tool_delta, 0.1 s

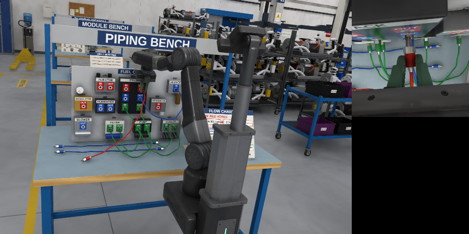R -151 402 1761, -12 94 31, 94 0 34, 15. Base. Camera 753, 3 30 95, 99 -11 0

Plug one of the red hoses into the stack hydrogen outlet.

R509500504500500501485 B500500500
